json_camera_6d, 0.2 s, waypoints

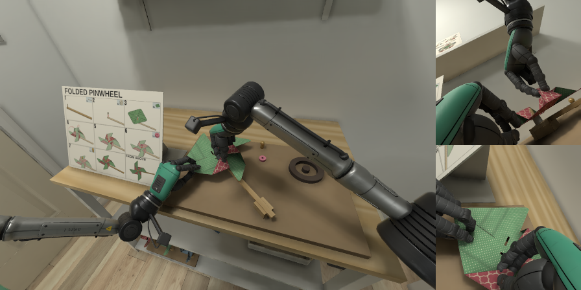R 14 35 496, 11 83 55, -41 -47 78, 0, tips 15 38 124, 24 53 124, 6 51 126, -10 41 58, -21 41 53. L -73 72 515, 59 -18 79, -18 92 35, 0, tips 15 -38 124, 24 -51 126, 6 -52 125, -10 -43 56, -22 -42 51. Base. Head 17 26. Camera 438, -7 -77 -64
{"right": {"position": [0.014, 0.035, 0.496], "rotation": [-0.904, 0.312, -0.293, -0.414, -0.466, 0.782], "gripper": 0.000, "thumb": [0.015, 0.038, 0.124], "index": [0.024, 0.053, 0.124], "middle": [0.006, 0.051, 0.126], "ring": [-0.010, 0.041, 0.058], "little": [-0.021, 0.041, 0.053]}, "left": {"position": [-0.073, 0.072, 0.515], "rotation": [0.786, 0.347, -0.511, -0.178, 0.920, 0.350], "gripper": 0.000, "thumb": [0.015, -0.038, 0.124], "index": [0.024, -0.051, 0.126], "middle": [0.006, -0.052, 0.125], "ring": [-0.010, -0.043, 0.056], "little": [-0.022, -0.042, 0.051]}, "base": [0.000, 0.000, 0.000], "head": [0.297, 0.454]}

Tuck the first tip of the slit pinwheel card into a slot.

{"right": {"position": [0.012, 0.036, 0.502], "rotation": [-0.904, 0.314, -0.291, -0.405, -0.403, 0.821], "gripper": 0.000, "thumb": [0.015, 0.045, 0.122], "index": [0.023, 0.050, 0.123], "middle": [0.006, 0.048, 0.123], "ring": [-0.010, 0.041, 0.058], "little": [-0.021, 0.041, 0.052]}, "left": {"position": [-0.073, 0.072, 0.515], "rotation": [0.786, 0.347, -0.512, -0.181, 0.920, 0.347], "gripper": 0.000, "thumb": [0.016, -0.048, 0.120], "index": [0.022, -0.045, 0.123], "middle": [0.005, -0.047, 0.123], "ring": [-0.010, -0.043, 0.055], "little": [-0.021, -0.041, 0.051]}, "base": [0.000, 0.000, 0.000], "head": [0.297, 0.454]}
